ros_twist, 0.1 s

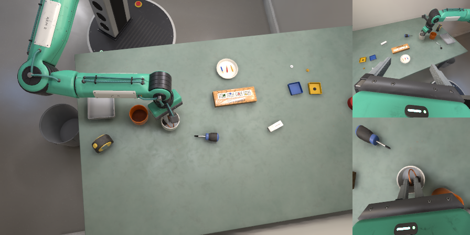R 564 -475 43, 26 -12 -96, -41 -91 0, 15. L 544 14 324, 24 -77 -59, -97 -20 -13, 110. Camera 673 -701 1015, -9 24 -97, 85 52 5

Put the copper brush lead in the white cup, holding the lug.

right_twist: {linear: {x: 0.000, y: 0.000, z: 0.000}, angular: {x: 0.00, y: 0.00, z: 0.00}}
right_gripper: {position: 0.020}
left_twist: {linear: {x: 0.000, y: 0.000, z: 0.000}, angular: {x: 0.00, y: 0.00, z: 0.00}}
left_gripper: {position: 0.110}
